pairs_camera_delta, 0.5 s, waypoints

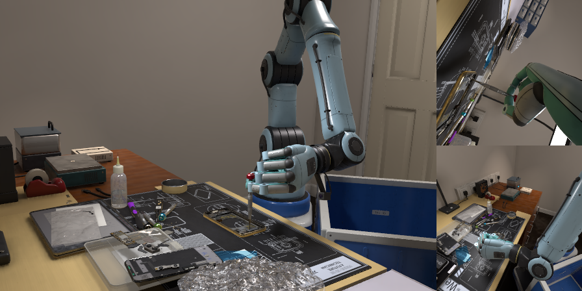R 54 77 850, -99 12 10, -8 15 -99, 0, tips 21 45 127, 23 64 129, 8 53 75, -12 51 67, -26 49 61. Camera 361, 2 -98 -21

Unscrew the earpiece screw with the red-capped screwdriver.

position x=+1 y=+3 z=-3 rotation rx=+0.3 ry=-23.3 rz=-4.5 thumb thumb_x=+3 thumb_y=+13 thumb_z=-7 index index_x=+2 index_y=-15 index_z=-10 middle middle_x=+0 middle_y=+0 middle_z=+0 ring ring_x=+0 ring_y=+0 ring_z=+0 little little_x=+1 little_y=-1 little_z=+0
